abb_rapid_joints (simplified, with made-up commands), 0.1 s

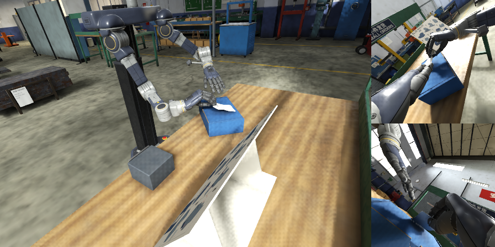R joints -13 25 50 69 -98 76 78, 608 -165 122, 69 56 -45, 28 37 89, 0, tips 16 41 124, 21 52 125, 4 52 126, -12 49 121, -28 49 109. L joints 34 51 -79 96 43 -54 10, 518 -9 96, 14 -14 -98, -69 70 -19, 30, tips 55 -104 74, 27 -143 97, 4 -153 102, -18 -145 98, -39 -121 88. Torso joints 576. Base. Camera 965 -902 521, -49 69 -53, 84 54 -8
T_ROB_R: MoveAbsJ [-13.4,25.3,50.1,68.9,-97.8,76.3,77.8], v10, fine, tool0;
T_ROB_R: g_MoveTo 0.0;
T_ROB_R: Set_thumb [15.6,40.9,123.6];
T_ROB_R: Set_index [21.4,52.1,125.0];
T_ROB_R: Set_middle [4.2,52.1,125.5];
T_ROB_R: Set_ring [-11.7,48.6,120.9];
T_ROB_R: Set_little [-28.0,48.9,109.0];
T_ROB_L: MoveAbsJ [33.5,50.8,-79.0,95.7,43.1,-54.4,10.4], v10, fine, tool0;
T_ROB_L: g_MoveTo 29.6;
T_ROB_L: Set_thumb [55.1,-103.8,74.4];
T_ROB_L: Set_index [26.7,-143.5,96.6];
T_ROB_L: Set_middle [4.5,-153.3,102.0];
T_ROB_L: Set_ring [-17.7,-145.0,97.5];
T_ROB_L: Set_little [-39.2,-120.6,88.2];
Set_torso [576.0];
Set_base [0.0,0.0,0.0];

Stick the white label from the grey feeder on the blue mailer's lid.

T_ROB_R: MoveAbsJ [-12.6,24.7,50.1,66.9,-97.2,77.0,75.7], v100, fine, tool0;
T_ROB_R: g_MoveTo 0.5;
T_ROB_R: Set_thumb [16.6,49.0,120.7];
T_ROB_R: Set_index [20.3,45.8,122.1];
T_ROB_R: Set_middle [4.3,49.0,124.1];
T_ROB_R: Set_little [-27.9,48.9,109.0];
T_ROB_L: MoveAbsJ [33.5,50.8,-79.1,95.6,43.1,-54.4,10.4], v10, fine, tool0;
T_ROB_L: g_MoveTo 29.3;
T_ROB_L: Set_index [26.8,-143.4,96.6];
T_ROB_L: Set_middle [4.4,-153.5,101.8];
T_ROB_L: Set_ring [-17.6,-145.0,97.5];
T_ROB_L: Set_little [-39.6,-122.9,84.9];
Set_base [0.0,0.2,0.0];
